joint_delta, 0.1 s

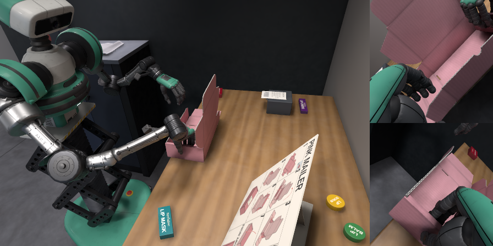R joints 51 24 -40 78 77 -83 -61, 525 -70 49, 0 3 -100, -3 100 3, 4, tips 16 35 124, 20 56 125, 4 54 125, -13 51 121, -27 52 109. L joints 3 30 1 134 37 -75 -1, 447 197 114, 19 -7 -98, -89 41 -20, 47, tips 15 -16 124, 21 -77 125, 4 -78 125, -13 -78 122, -27 -80 109. Torso joints 256. Base. Camera 706 -739 649, -19 80 -57, 98 16 -9

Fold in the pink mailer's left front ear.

R520479490466506483471496t499518493i500488495m500497499r500499500l499499500 L500500500500501500500501t500500500i500500500m500500500r500500500l500500500 B500500500
